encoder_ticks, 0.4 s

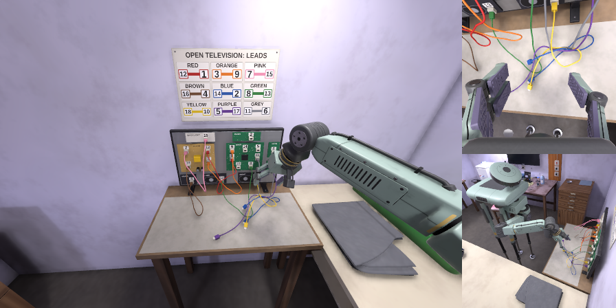R joints 89 109 -72 108 115 -71 27, 706 -167 211, 44 21 -87, 1 -97 -23, 80. Torso joints 600. Base. Head -3 27. Camera 247 -5 560, 89 -5 -45, -5 -100 0
3063,3293,1229,3282,3354,1245,2357,80,600,0,0,2048,2013,2355

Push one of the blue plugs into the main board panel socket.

2961,3287,1214,3355,3266,1082,2486,80,601,0,0,2048,2013,2355
